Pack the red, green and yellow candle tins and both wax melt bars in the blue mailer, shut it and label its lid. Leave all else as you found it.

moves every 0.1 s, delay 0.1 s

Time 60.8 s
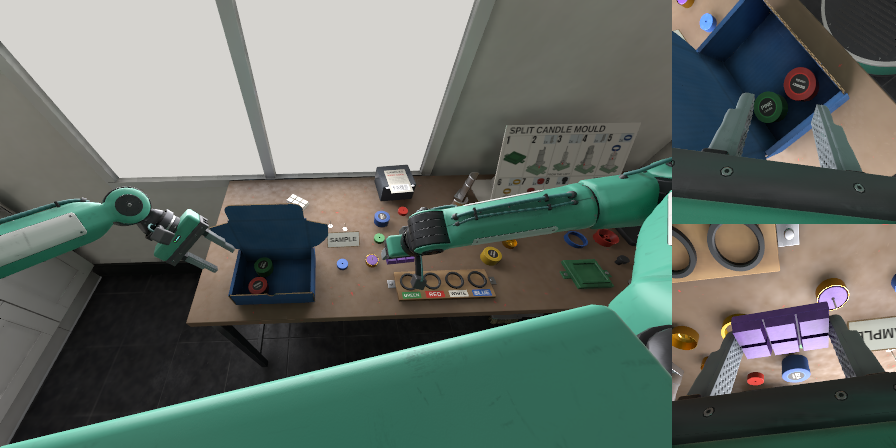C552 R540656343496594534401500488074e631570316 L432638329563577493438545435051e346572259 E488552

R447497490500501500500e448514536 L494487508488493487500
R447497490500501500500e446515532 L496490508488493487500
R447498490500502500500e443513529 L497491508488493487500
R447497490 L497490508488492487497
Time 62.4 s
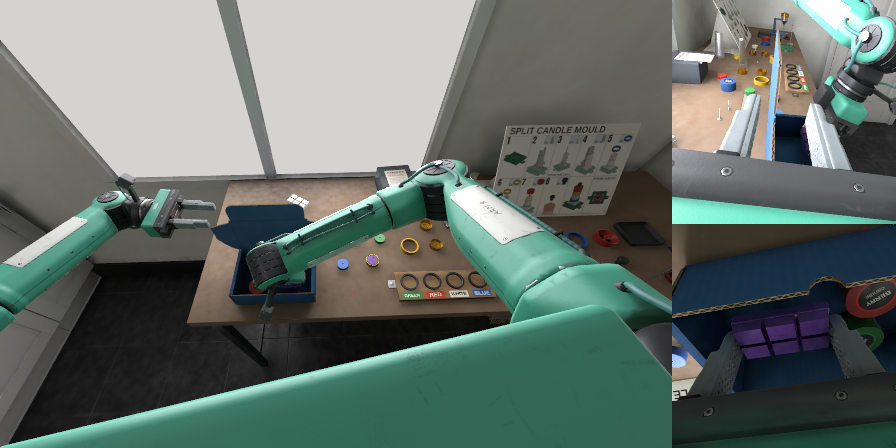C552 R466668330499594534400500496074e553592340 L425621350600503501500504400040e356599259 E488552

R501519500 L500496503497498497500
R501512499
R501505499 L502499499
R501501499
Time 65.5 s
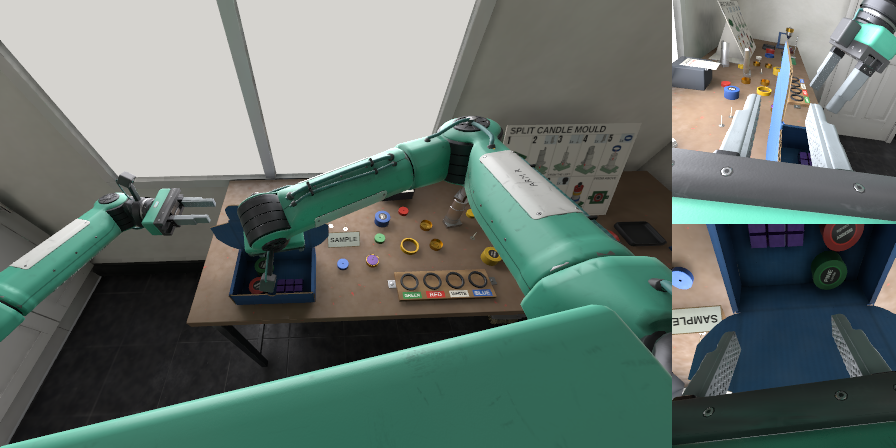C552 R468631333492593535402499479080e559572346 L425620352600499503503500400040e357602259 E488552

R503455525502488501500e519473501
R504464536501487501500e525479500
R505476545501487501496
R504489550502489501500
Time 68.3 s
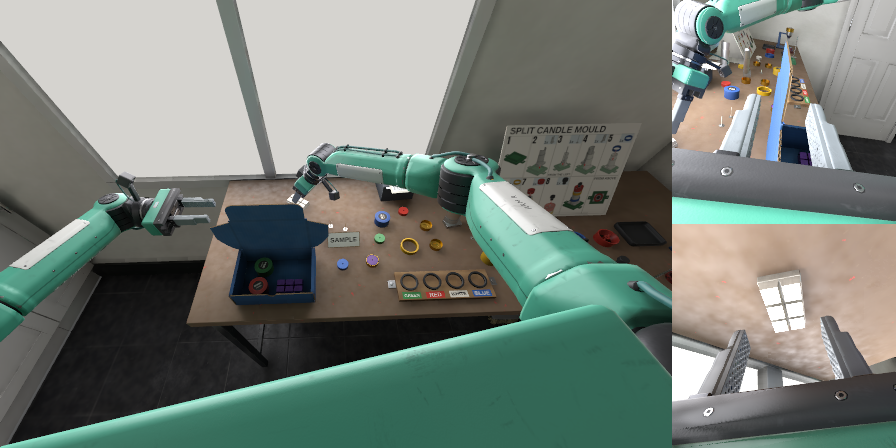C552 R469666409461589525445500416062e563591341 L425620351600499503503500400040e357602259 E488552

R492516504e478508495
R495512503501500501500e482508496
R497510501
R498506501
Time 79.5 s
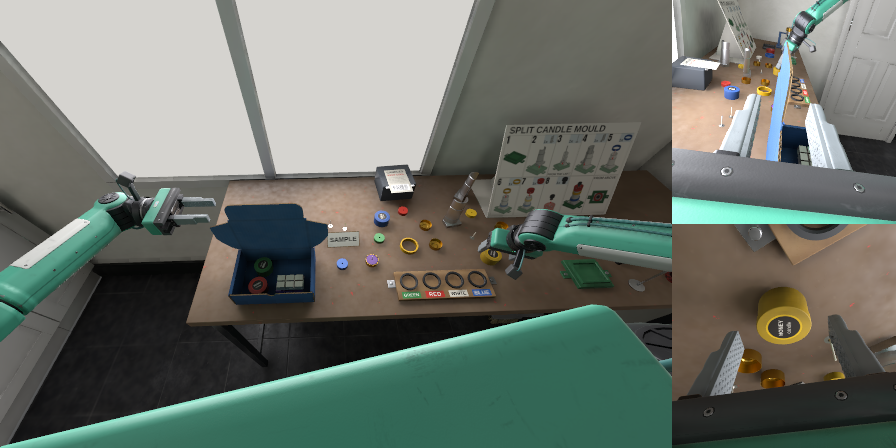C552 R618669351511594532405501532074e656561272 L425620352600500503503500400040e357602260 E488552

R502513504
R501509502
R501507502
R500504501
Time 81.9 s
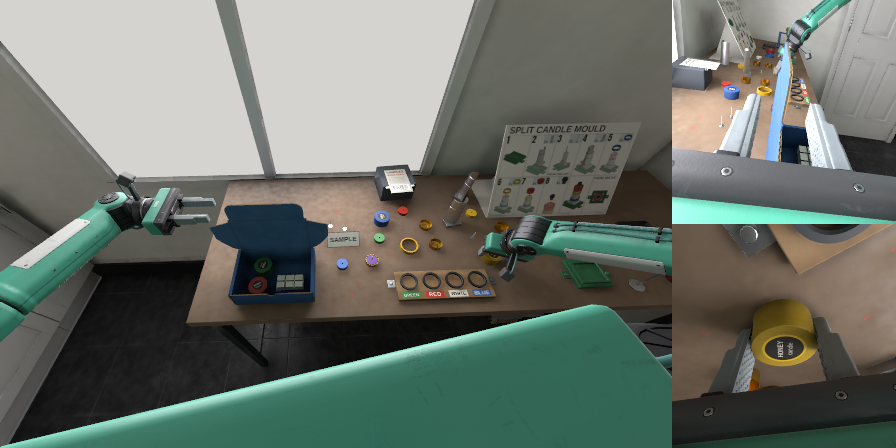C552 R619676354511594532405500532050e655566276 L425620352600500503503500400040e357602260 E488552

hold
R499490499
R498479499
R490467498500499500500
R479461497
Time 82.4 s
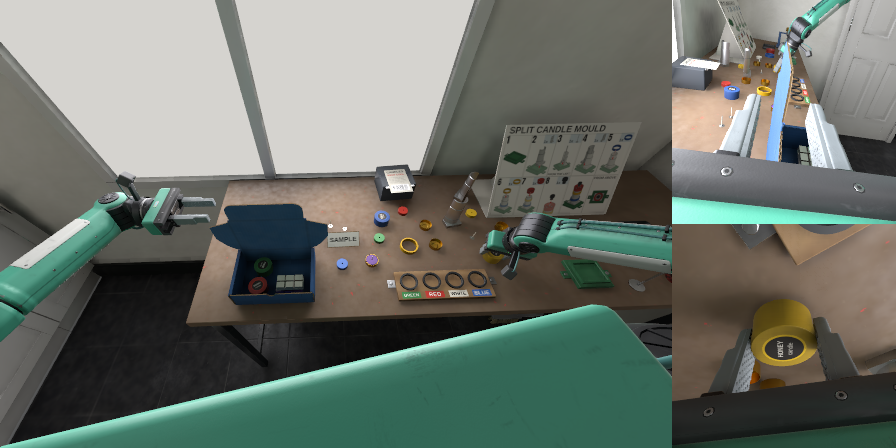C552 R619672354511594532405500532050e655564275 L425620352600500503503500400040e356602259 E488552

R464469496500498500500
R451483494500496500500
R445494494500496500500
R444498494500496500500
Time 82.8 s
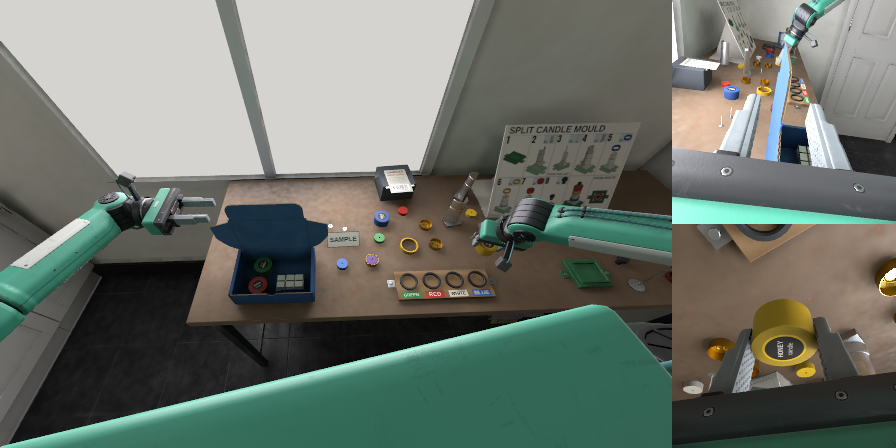C552 R605660353510594533404500528050e656563275 L425620352600500503503500400040e357602260 E488552

R444499493500496500500
R444499492500496500500
R445499493500496501500e479524534
R443499493500496501500
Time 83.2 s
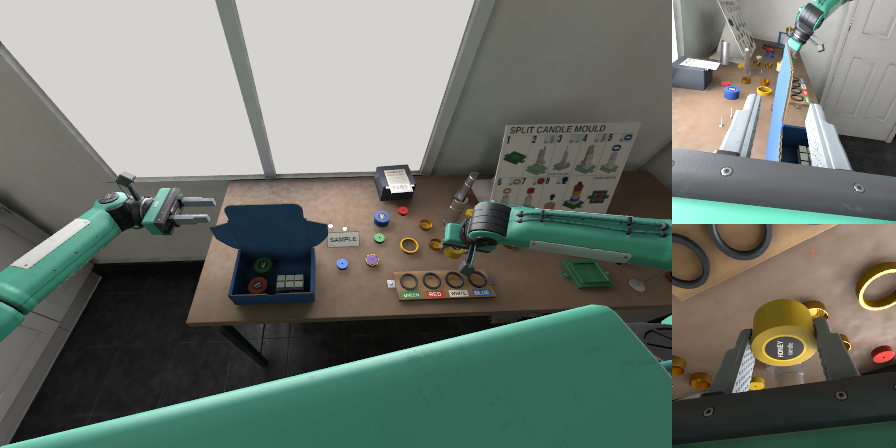C552 R581659350508594533403501523050e650573286 L425620352600500503503500400040e357602259 E488552

R444499493500496500500
R444499492500496500500
R444498492500496500500
R445498492500495500500e462525535
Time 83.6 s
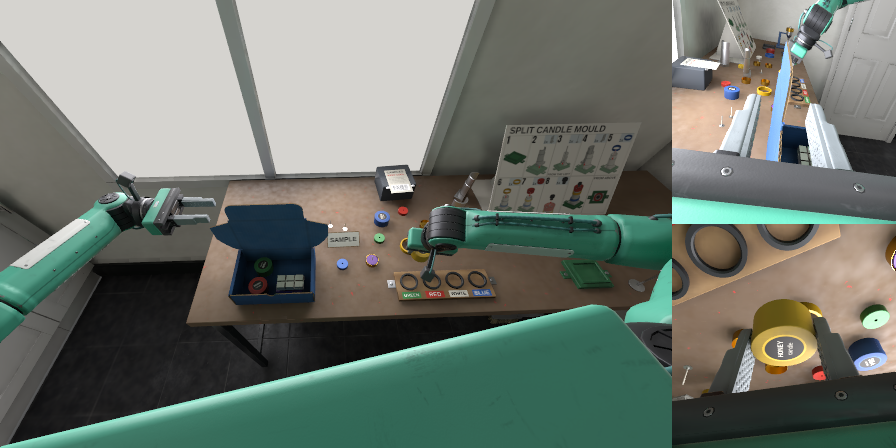C552 R557659347506594533401500517050e639585301 L425620352600500503503500400040e357602259 E488552

R445497491500496500500
R445497491500496500500
R446496490500496501500
R446495489500497501500e451518527
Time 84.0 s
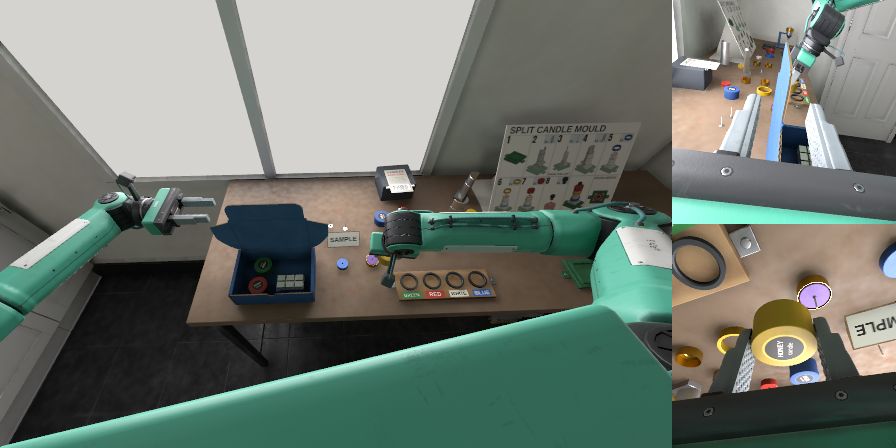C552 R533658344504594534401501511050e622596315 L425620352600499503503500400040e357602259 E488552

R446494489500497500500
R446494489500496500500
R445493489501496501500
R445493490501496501500e445510517
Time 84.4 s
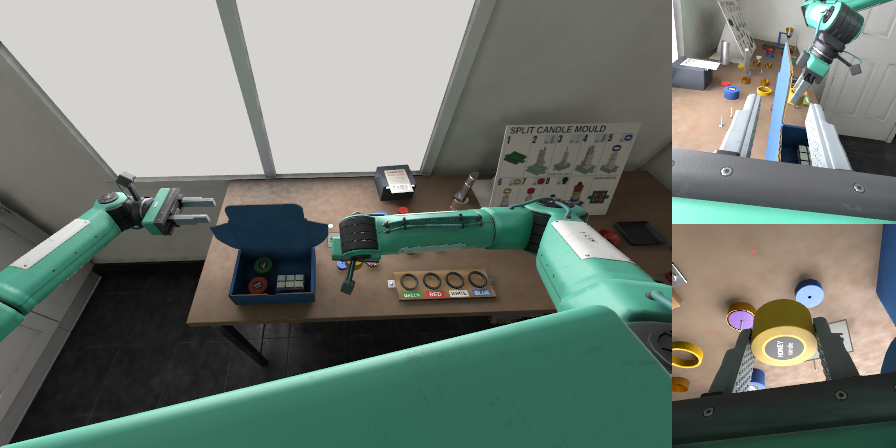C552 R509657340502594533400501506050e601604325 L425620352600499503503500400040e357602259 E488552

R446493493500496500500e445505516
R446493497500496500500e445503512
R447495505500496501500e448501509
R450499511500496501500e453499506
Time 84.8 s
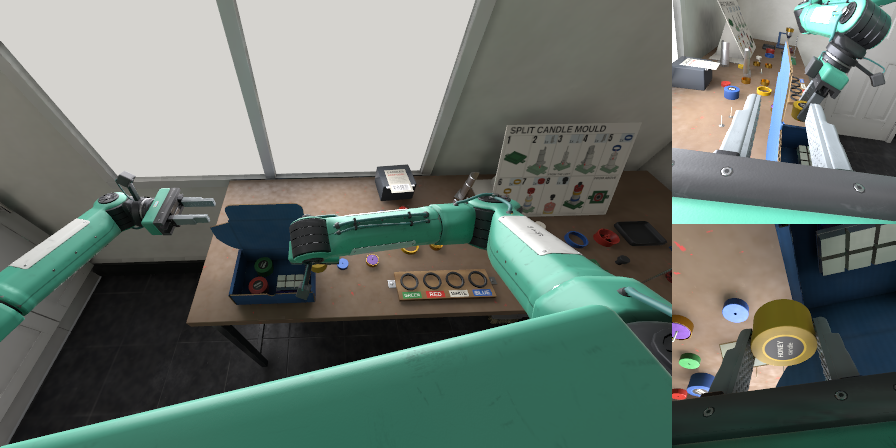C552 R485654337501594534400501500050e577607332 L425620352600499503503500400040e357602259 E488552

R462508513500497501500e465501502
R475518513
R489528510
R498532507
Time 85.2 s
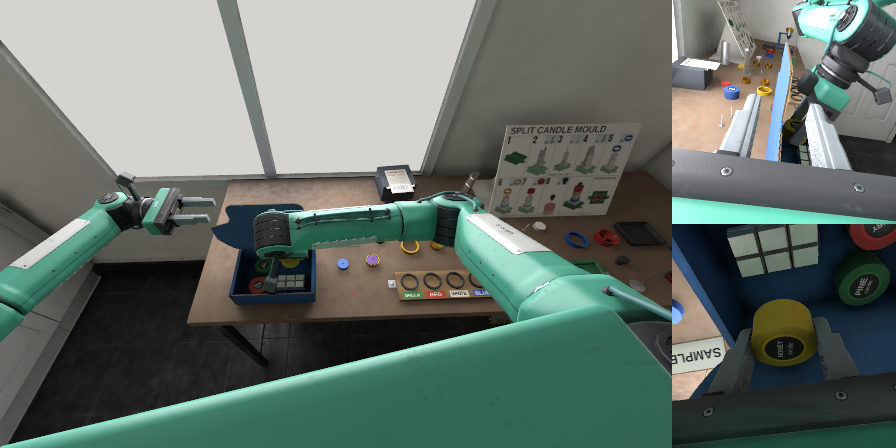C552 R468657342499594534400500496050e561608333 L425620352600499503503500400040e357602259 E488552

R502531503
R502527500e500508495
R502520499
R502513499
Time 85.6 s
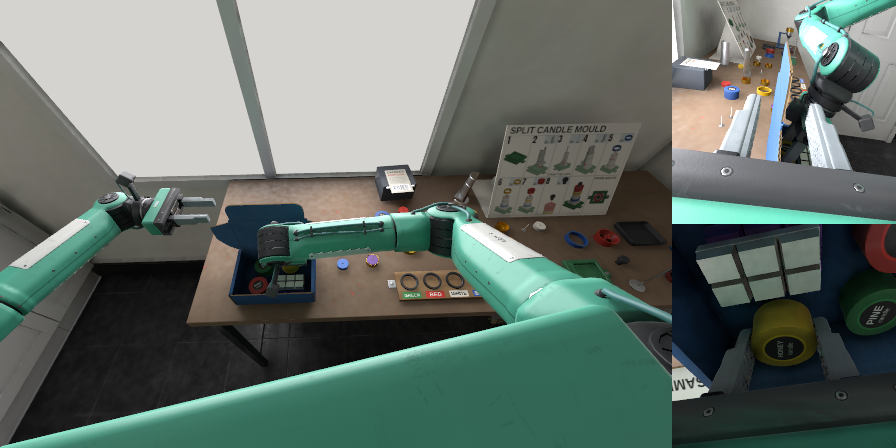C552 R467671344498594534400500496050e560613330 L425620352600499503503500400040e357602259 E488552

R502506499
R501501499
hold
hold
hold
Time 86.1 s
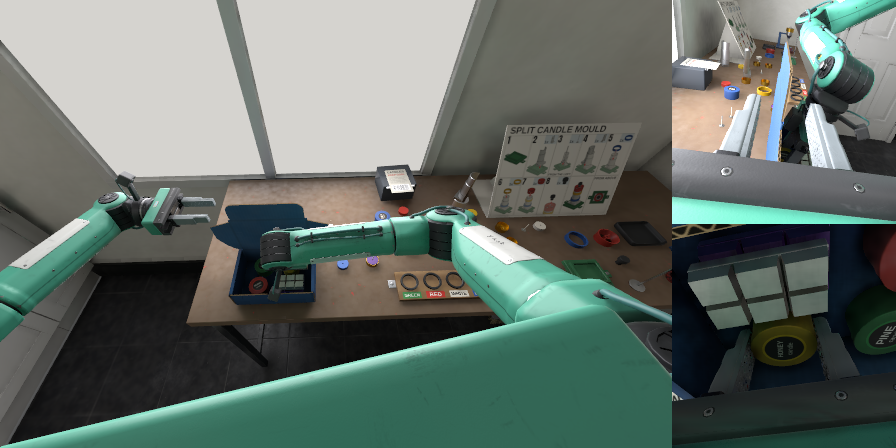C552 R467675344498594534400500496050e561614329 L425620352600499503503500400040e357602259 E488552

hold
hold
R502499499
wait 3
R501499500500500500510
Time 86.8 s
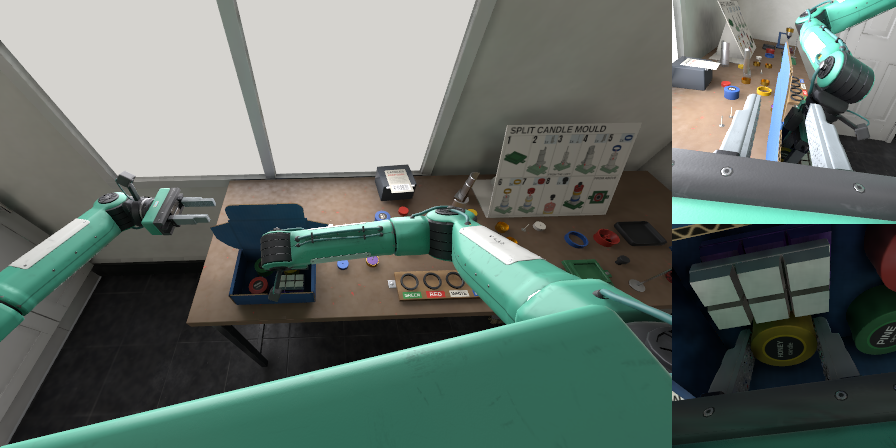C552 R467675344498594534400500496050e561614329 L425620352600499503503500400040e357602259 E488552

hold
hold
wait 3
R501494498
R501486495
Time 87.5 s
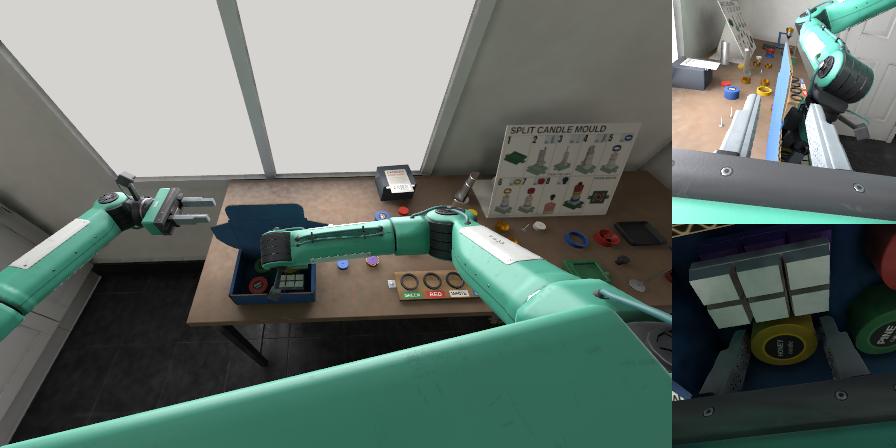C552 R467675344498594534400500496060e561614329 L425620352600499503503500400040e357602259 E488552

R502474492
R503461489
R504458489501496499500e502483510
R505465492501489499500e505480512
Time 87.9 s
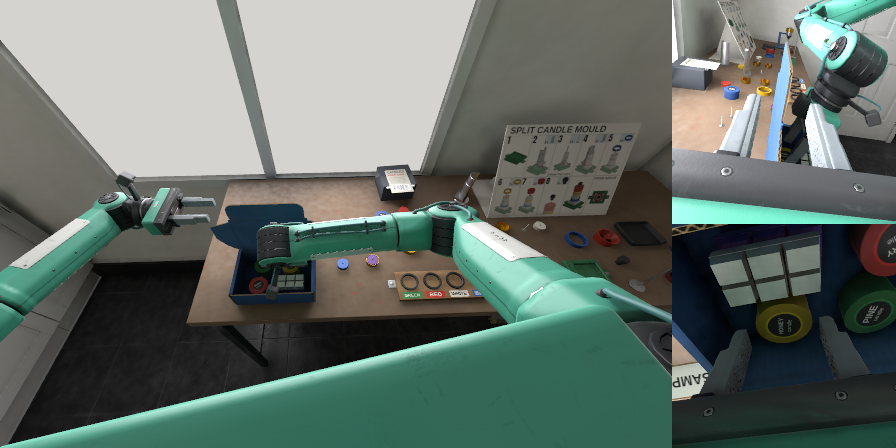C552 R467664341498594534400499496060e561611331 L425620352600499503503500400040e357602259 E488552

R505474496501484499497 L504499499
R506478498501482499500 L508499498
R506479498501482499500 L513497497500499500496e505509498
R507479498501482499500 L519497495501499500500e507515496
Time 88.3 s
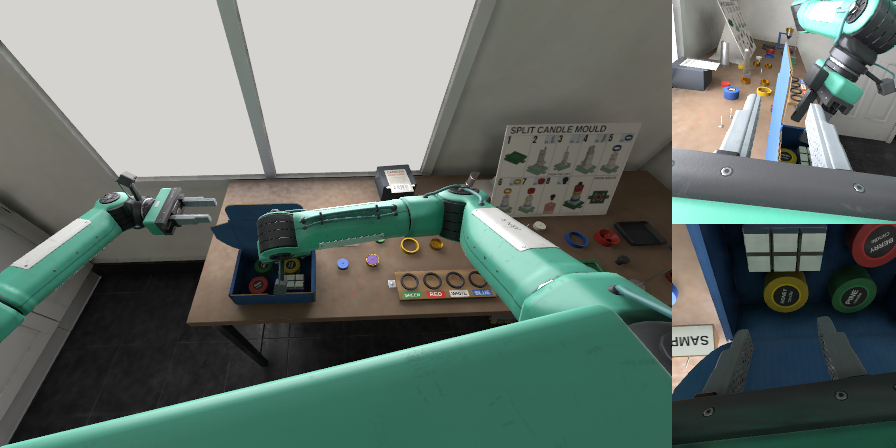C552 R469651339492594535403501475057e565603335 L427620351600499503503500400040e357602259 E488552

R509479499502481498500 L523497496501499500494e509517498
R510481500501481498500 L524498498e511517501
R511481501501481499497 L521498499500500500496e512515502
R511483501501482499500 L515498499e510512502
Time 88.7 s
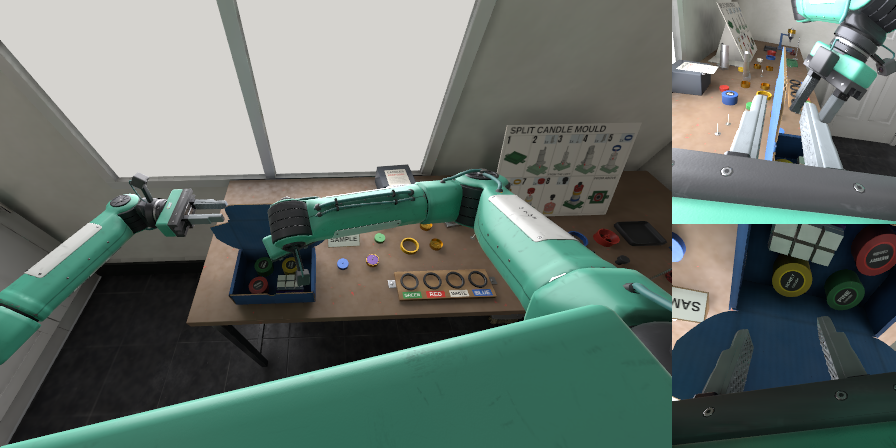C552 R472643339485593533414505449057e572596339 L435619350600499504504501400030e360608258 E488552

R512484500501482499497 L509498500500500500494e507508503
R512485501502482499500
R513485501502482499500 L501499499500500500494
R514485502501481499500
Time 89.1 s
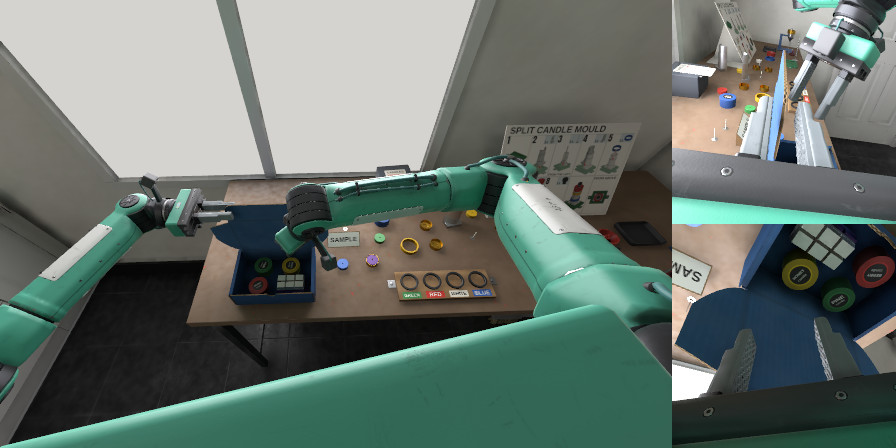C552 R477636339478593530431507428052e580589339 L439619350600499504504501400020e363612258 E488552

R515486502501481499500 L501499497503500500495
R516487504501482499500 L502499493508500500500e505510495
R516489505501482499496 L502500487515500501497e506515489
R515489506501481499500 L502502482523500501500
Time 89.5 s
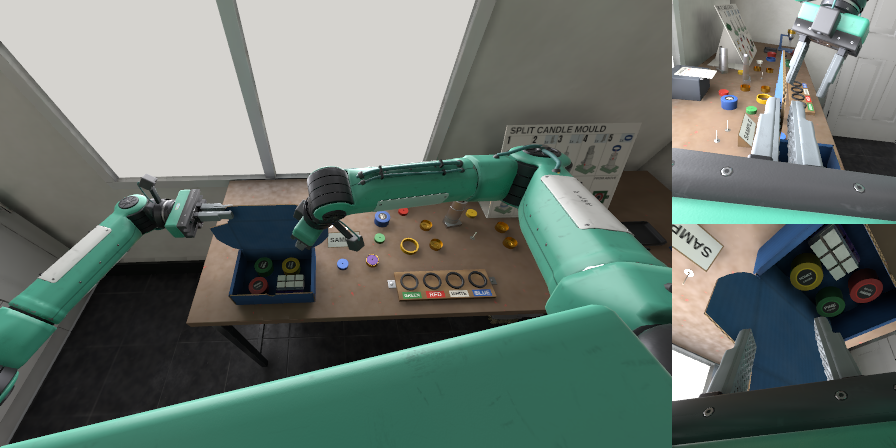C552 R483631341472593525454510412052e591582339 L439619349600499504504506400008e363613256 E488552

R515491507501481499500 L502503479528500501497
R515492508502482499500 L502505479530500501500
R514493509502482499500 L502506481532500501500
R513495510501483499500 L502507483532500501504
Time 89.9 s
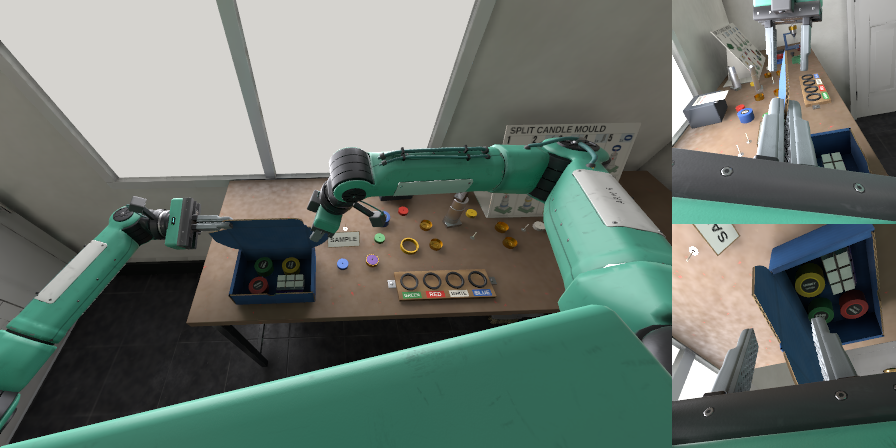C552 R489627344467593518480512403048e600577336 L439621341600499504504543410002e364619248 E488552

R512496509501485499497e512490496 L502507485532500501500
R509497506501489499500 L502508487533500501500
R505498504501494499500 L502509488533500501500e508511490
L502509490532500501500
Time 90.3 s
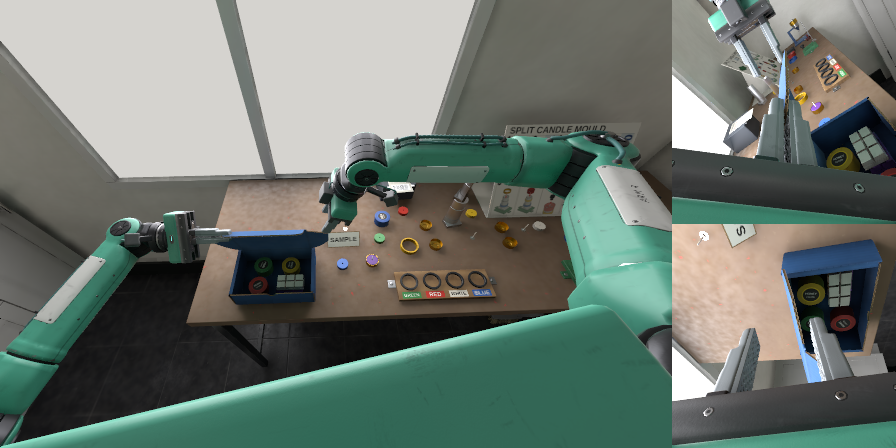C552 R494625348465593512502514401045e606573334 L439624335600500504503579439002e366624241 E488552

L501509491532500501500
R501500499500500500500 L501509493533500501500
L501509495532500501500
R501499499 L501509496532500501500
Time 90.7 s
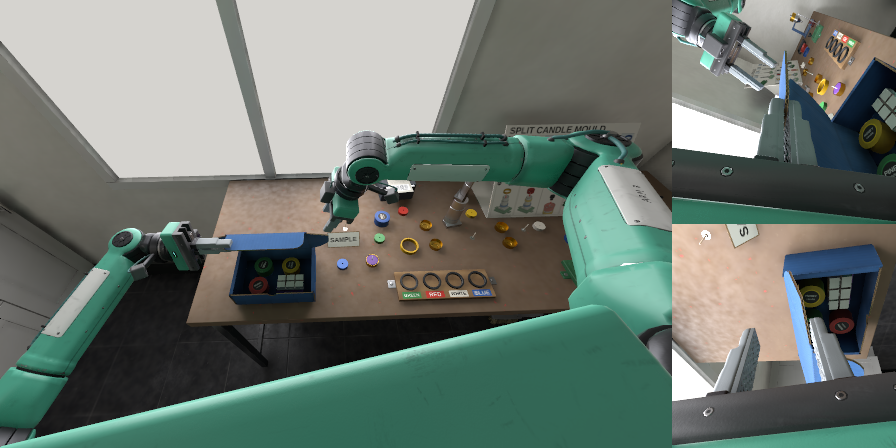C552 R494625349466593512504514401045e606573334 L439629332600500504501598482002e370629237 E488552

L501510498532500501500
L501509500532500501500e512511502
L501509501532500500500e512510503
L501508502532500501500
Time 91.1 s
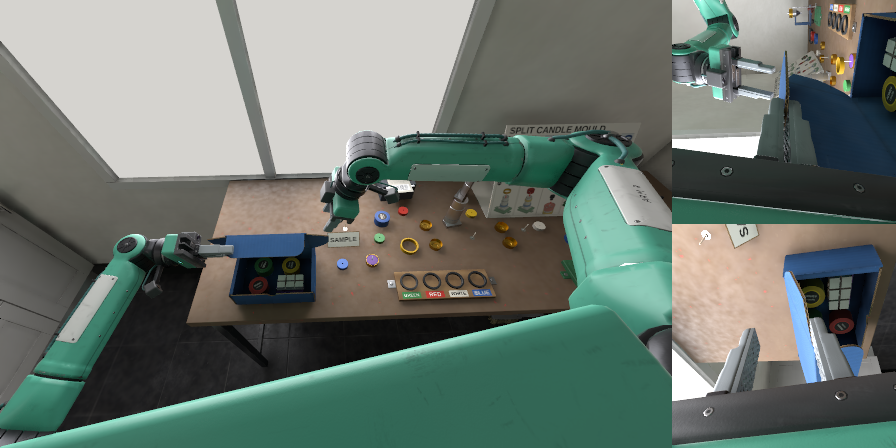C552 R494625349466593512504514401045e606573334 L439633331600500504499596528002e375634236 E488552

L501507503532500501500
L500507504532500501500
L500506505531500500500
L500505506530499500500
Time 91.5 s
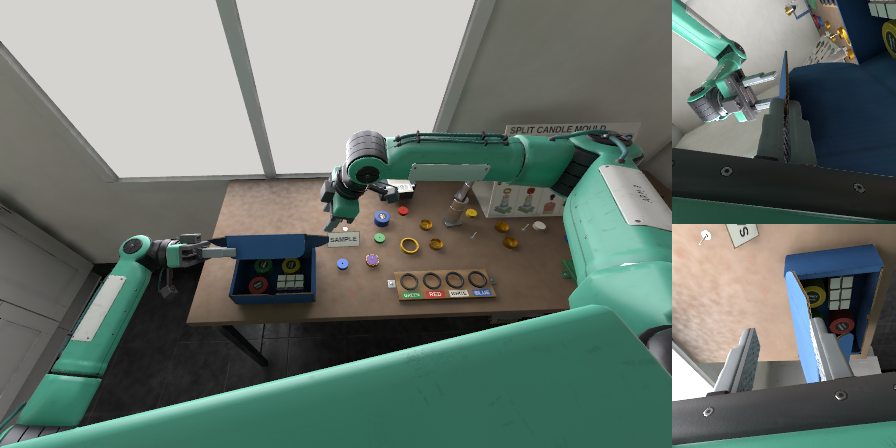C552 R494625349466593512504514401045e606573334 L439637332600500504497573568002e381638237 E488552

L501503505525499500500
L501502503518500500500
L501501502511500500500
hold
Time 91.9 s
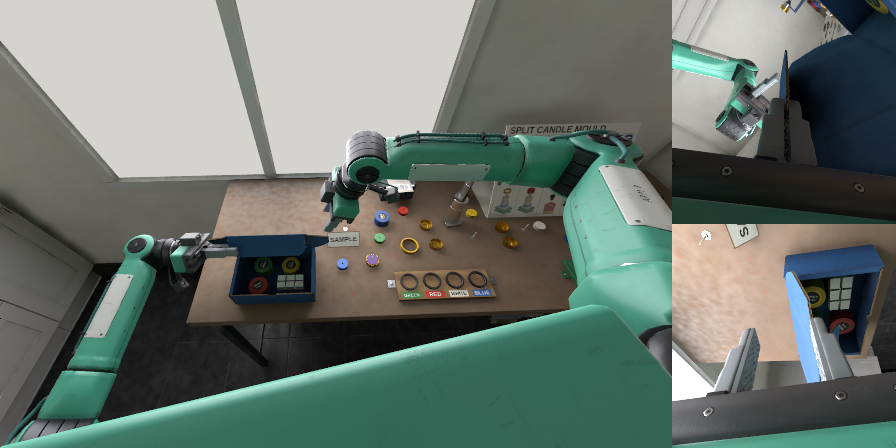C552 R494625349466593512504514401045e606573334 L439639335600500504496544590002e386641239 E488552

hold
hold
L500497496500500500510
L501496493501500500527
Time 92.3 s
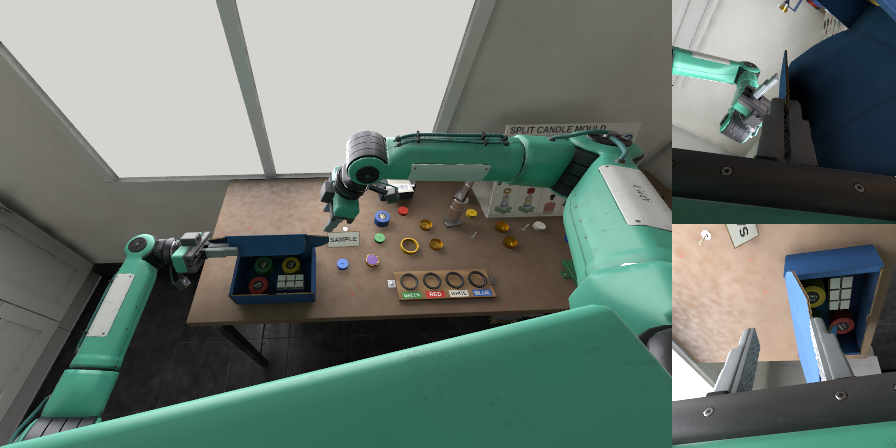C552 R494625349466593512504514401045e606573334 L439639335600500504496541591002e386641240 E488552

L501496492
L501496492500500500521
L500496492
L499496492
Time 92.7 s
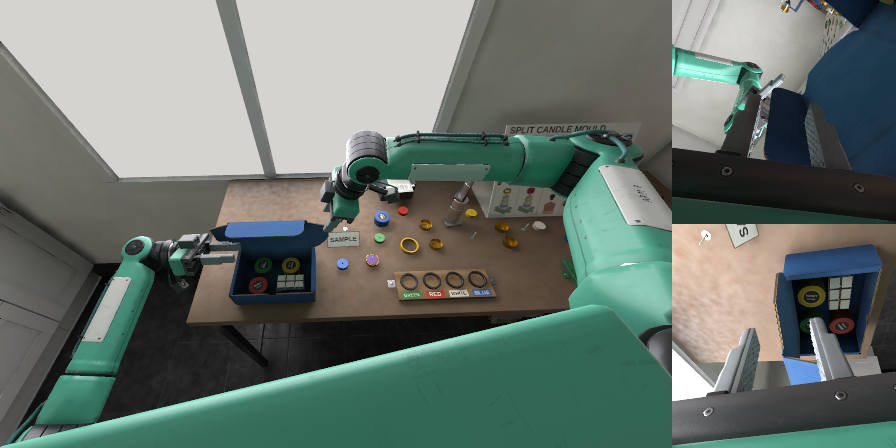C552 R494625349466593512504514401045e606573334 L440638333600500504496541591046e386641237 E488552

L492497494
L484498497
L478497501502501503500
L476495505504502508500e483485512
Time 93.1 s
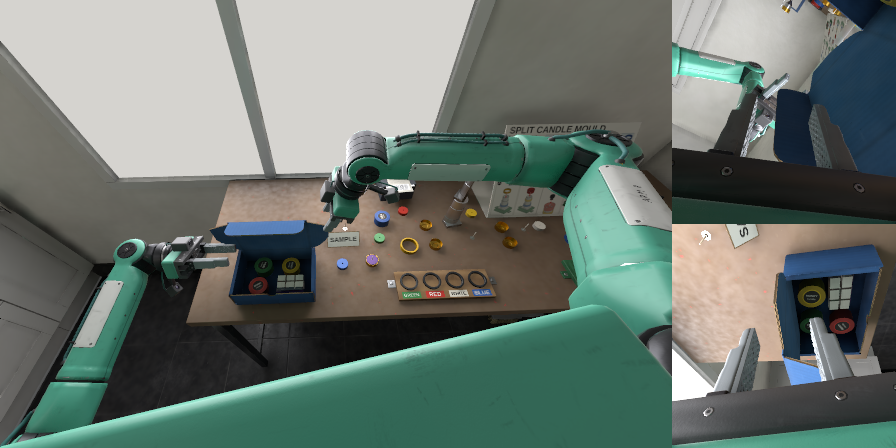C552 R494625349466593512504514401045e606573334 L436637330600500505496541591046e384640235 E488552

L482491508507502513500e481482516
L490489509508503515500e483483517
L494489508508503516500
L493490507508503516500
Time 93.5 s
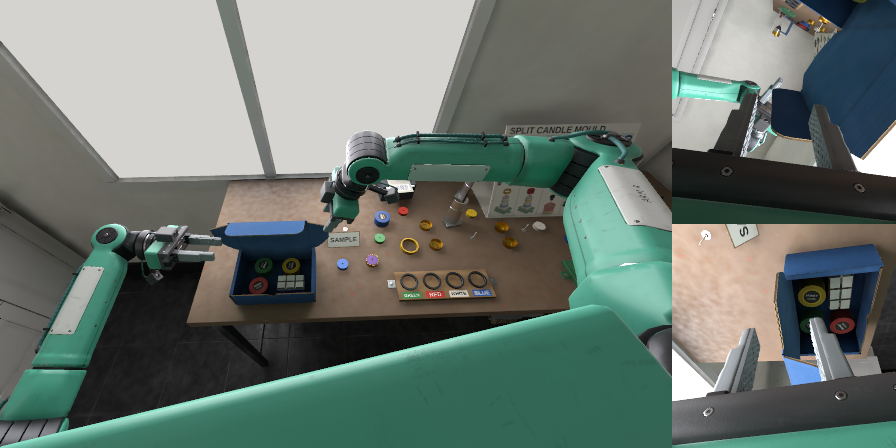C552 R494625349466593512504514401045e606573334 L428634334599516502493532595046e377634240 E488552

L490490507508502516500
L489490508508502517500
L488492510508503517500
L488494512508503516500
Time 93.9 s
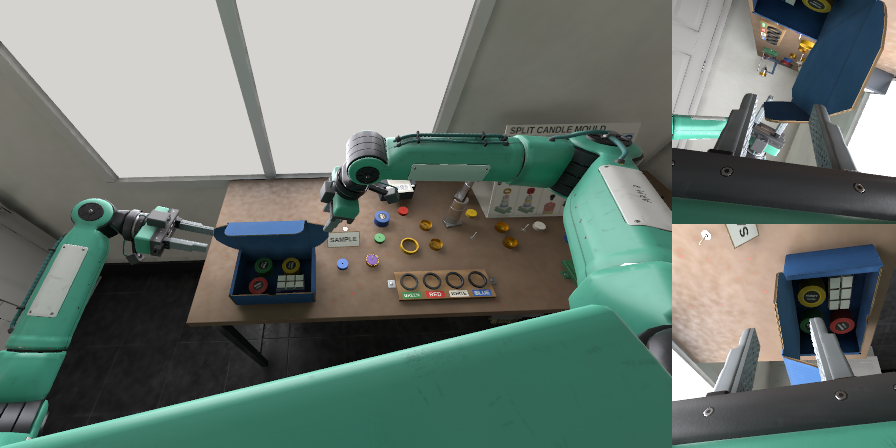C552 R494625349466593512504514401045e606573334 L424630337592539501491518598046e370627245 E488552

L488496513508503516500
L489498513509503516500
L491499512508502515500
L491499512507502514500
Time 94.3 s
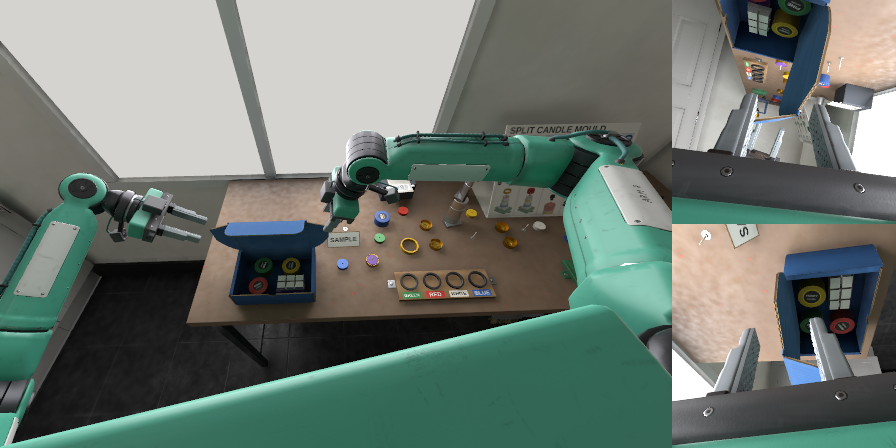C552 R494625349466593512504514401045e606573334 L419629343580560503493504600046e367620252 E488552

L492500510505502511500
L495500507504501508500
L498500503
hold
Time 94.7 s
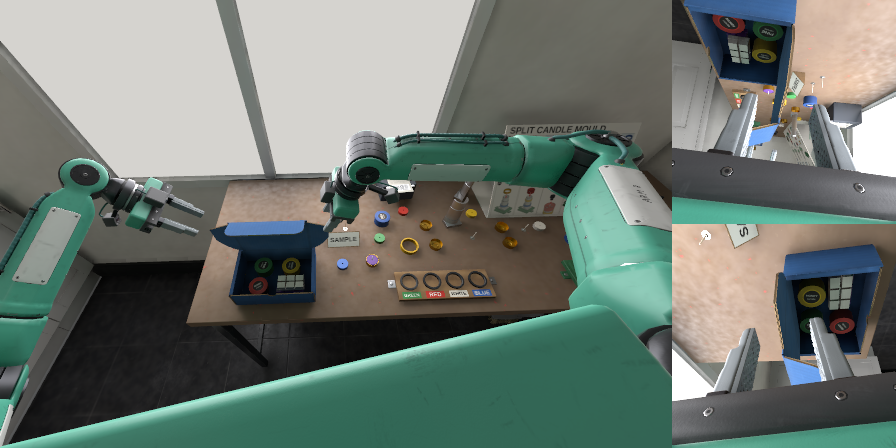C552 R494625349466593512504514401045e606573334 L416629348569572506496495600046e365617256 E488552

hold
hold
R499504500499500500497 L504502499500500501495
R497510502497500500494 L508507499
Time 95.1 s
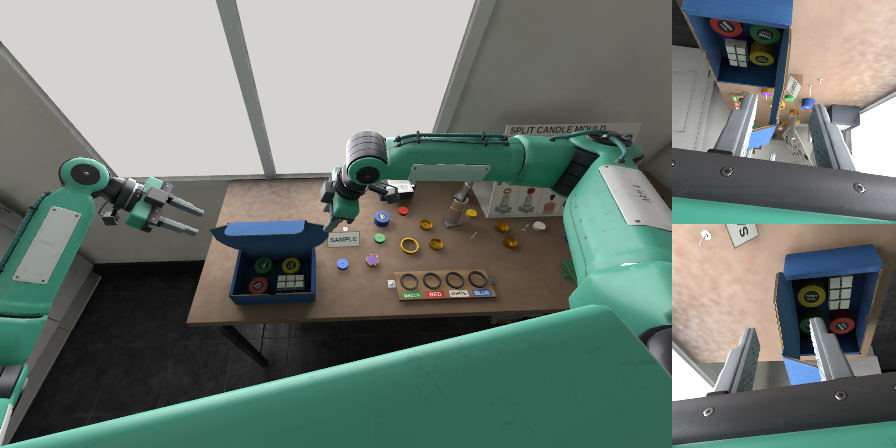C552 R494625349466593512504514401045e606573334 L415629348569572507495495600046e365616256 E488552

R494517504495500500494 L513514500500500500494
R492523505494500500494 L517518501
R492523504496500501494 L517518501501500501494
R493520503498500501494 L514514500
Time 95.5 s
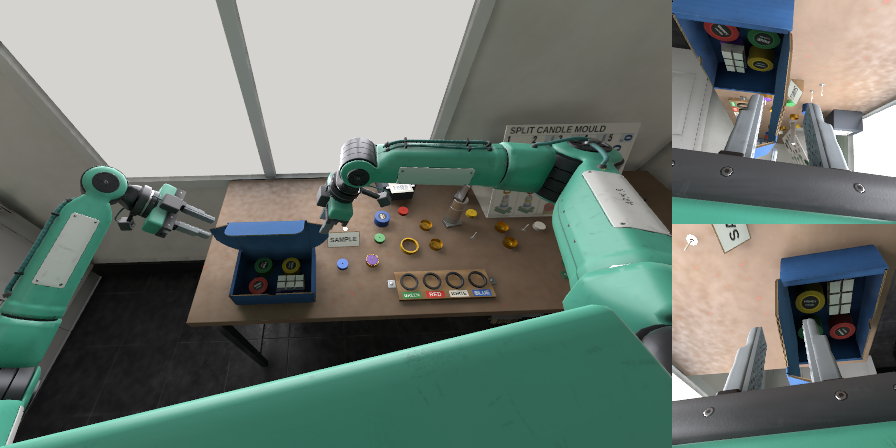C552 R491634351466594505504507400031e603577335 L421636349568573507496495600030e368619256 E488552

R495516501499500500494 L512510499500500500494
R496512500500500500494 L510508499
R497508500501500500494 L507506500500500500494
R498505500500500500495 L504504500
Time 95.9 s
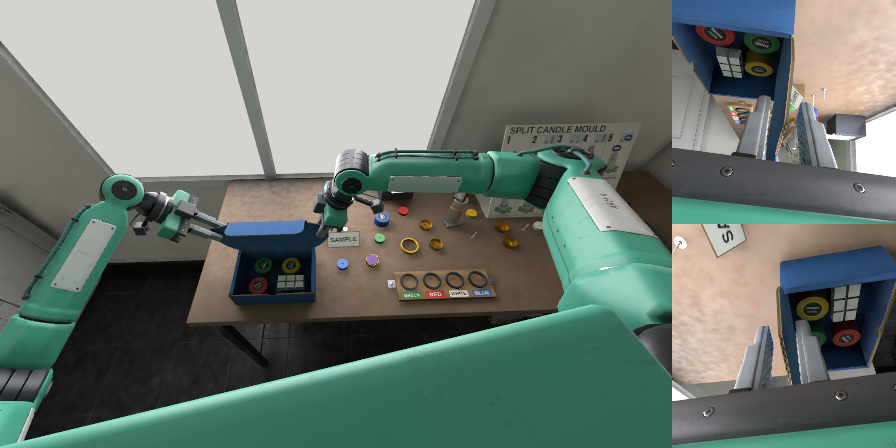C552 R489640352465594504504505400019e600581335 L426640349568573507496495600018e370622256 E488552

hold
L501500499
R501499498501500500494 L501499499500500500494
hold
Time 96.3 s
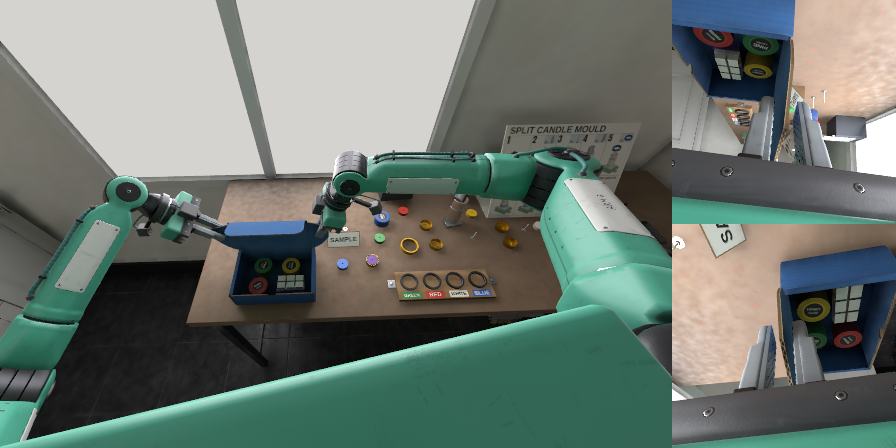C552 R488641352466594503504505400010e599582335 L426641349568573507496494600012e371622256 E488552

R501500499500500500497 L501498499500500500496
hold
R500499499500500500497 L500499499501500500497
R500499499
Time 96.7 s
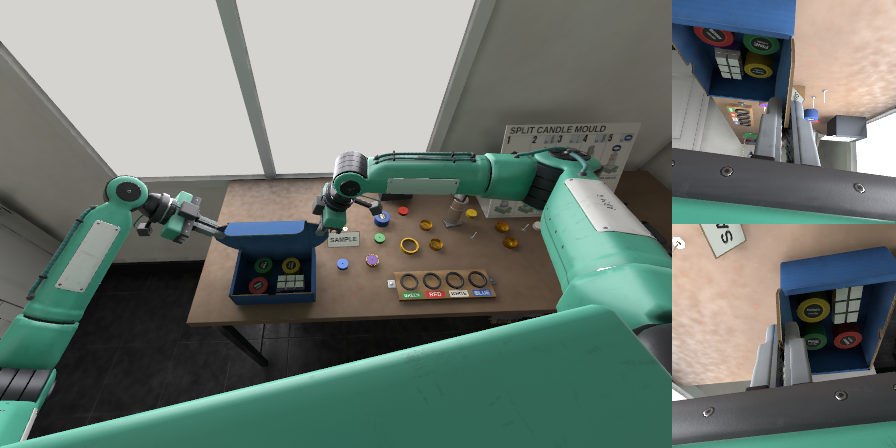C552 R488642352466594504504505400003e599582335 L427641349568573507496495600003e371622256 E488552

R500499499500501500500
R500499499500503500504 L500499499500498500500
R500499498500506501500 L501499499500495500500
R501499496500510501500 L501499497500491499504
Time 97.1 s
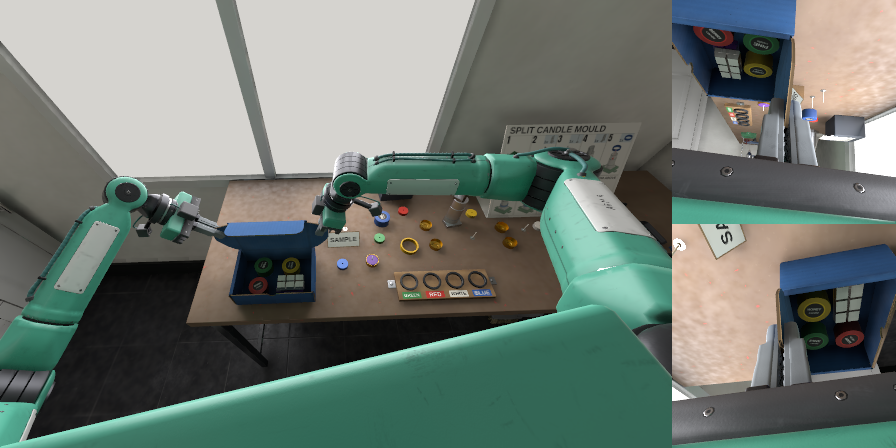C552 R488642352465594505501506400003e599582335 L426641349568573508494494600002e371623256 E488552

R500499495500514501500 L501499496500487499500
R500500495500516501500e499502500 L501499495500484499500
R500500495499518501500 L502499496500482499500
R500500495499519501500 L502499496500482499500
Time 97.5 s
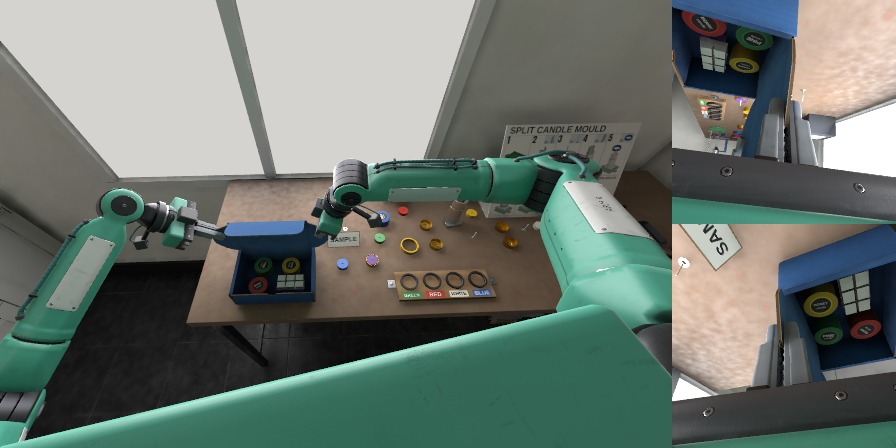C552 R488642350466593512480506402003e600583335 L427641348565572522473495596003e369624249 E488552

R499500495500520501500 L502500496501482499500
R499500495500520501500 L502500496501481499500
R499500495500520502500 L503500496500481499500
R498500495500520503500 L503500496500482499500
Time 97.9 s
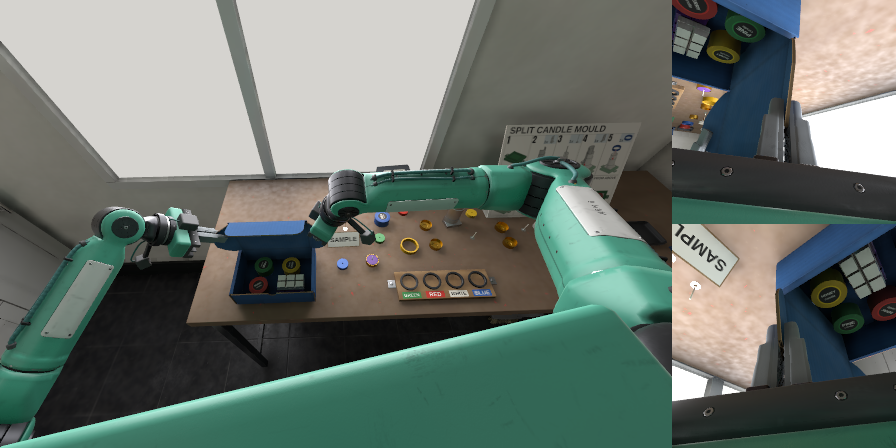C552 R488642348469592522453505412003e598586335 L427641346558571540448494585003e369627240 E488552

R498500496502519504500 L503500496500482499500
R497499496504518506500 L503500496500482499500
R497499496505517507500 L503500496500482499500
R497500495507516508500e496514496 L504500496501482499500
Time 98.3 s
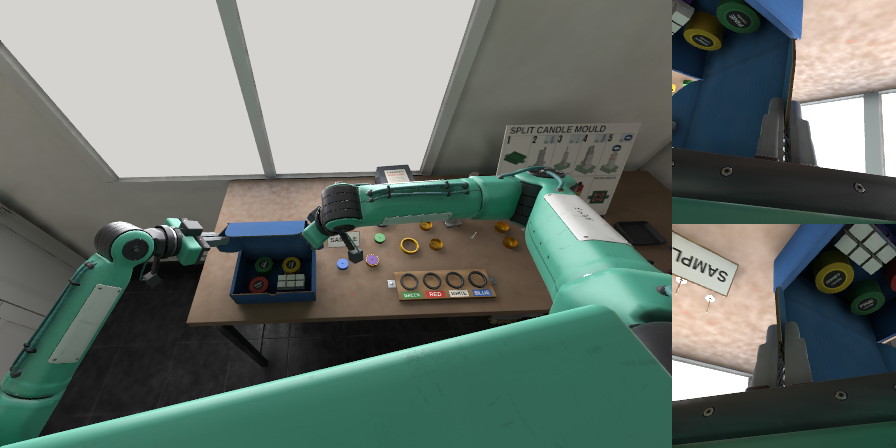C552 R486642347472590534430505429003e595592334 L428642345546570555427495568003e371631233 E488552

R498500495509516508500 L504500495502481498500
R497500495509516507500 L504500495502482498500
R497500496510516507500 L504500495503482498500
R497500496510516507500 L504500496503482498500
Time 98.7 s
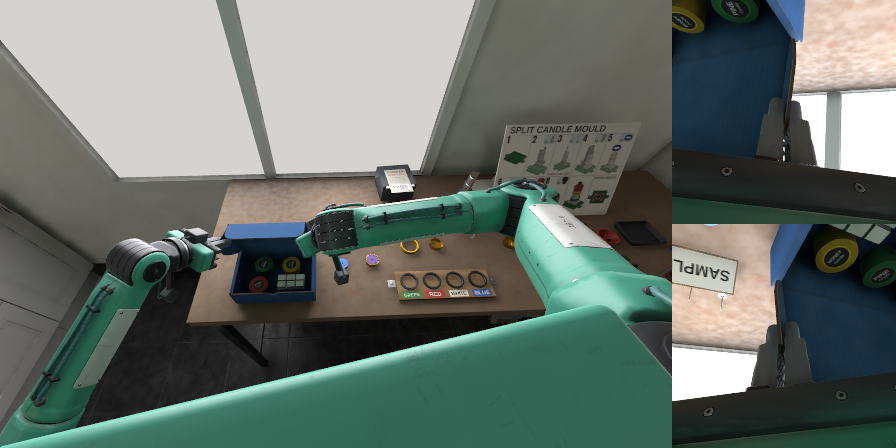C552 R485642345474582551415505448003e591598333 L429642344531567568411494546003e378637227 E488552

R497500496511516507500 L504500496503482497500
R497500496511516506500 L504500496503482497500
R497500496511516505500e479517496 L504500496503482497500
R497501496511516505500e478515496 L504500496503482497500
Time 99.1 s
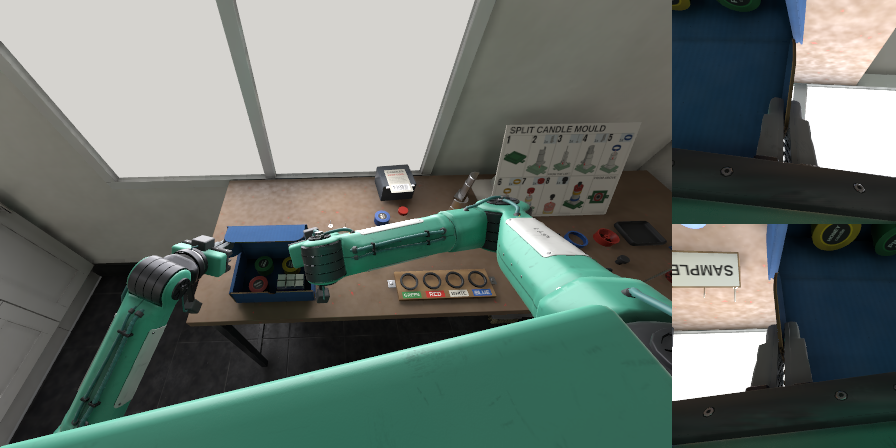C552 R483642344482571568404504471003e584607330 L431642342513562577402496520003e391646221 E488552

R497501497511516505500 L504500496503482496500
R498501497509516504500 L504500497503482496500
R498501497508516503500 L503500497504483496500
R498504494510513503500 L502502494509489497500
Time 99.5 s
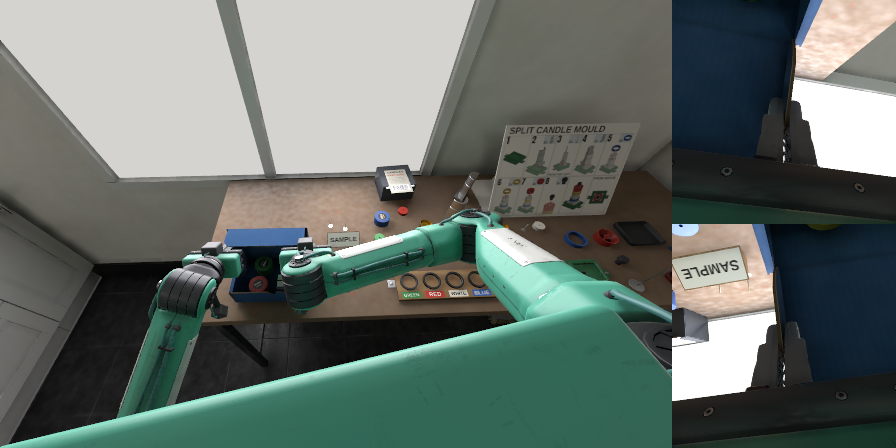C552 R482642343496560580400500495003e574614328 L433643341494558582400500493003e409653217 E488552

R499506491514509502500 L501505490514495499500
R500508489517504501500e487507496 L500507488517499500500
R501510488518501501500e494513490 L500507488518500500500
R502511489519500501500e499522481 L501508489518500501500
